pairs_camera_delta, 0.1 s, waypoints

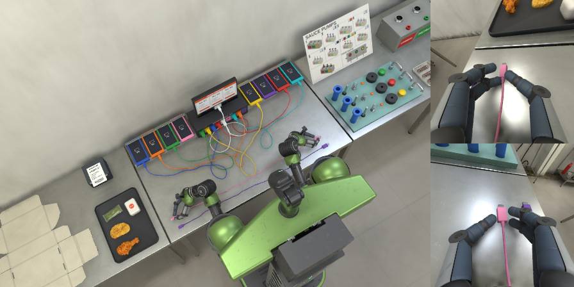R 526 -27 1993, 87 -2 49, 38 65 -66, 19, tips 0 -18 145, 12 18 146, -12 18 147. L -196 360 1887, -52 82 24, -53 -53 66, 8, tips 0 12 146, 12 -18 146, -12 -7 142. Base. Camera 2608, -10 -43 -90

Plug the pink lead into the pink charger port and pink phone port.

R: position x=+0 y=+2 z=+2 rotation rx=-0.4 ry=+0.0 rz=+0.6 grip=+4 thumb thumb_x=+0 thumb_y=-2 thumb_z=+1 index index_x=+0 index_y=-1 index_z=+0 middle middle_x=+0 middle_y=+0 middle_z=+0 | L: position x=+0 y=+0 z=+0 grip=-8 thumb thumb_x=+0 thumb_y=-13 thumb_z=-5 index index_x=+0 index_y=-1 index_z=+0 middle middle_x=+0 middle_y=+27 middle_z=-19 | base forward=+0 left=+0 turn_left=+0.0
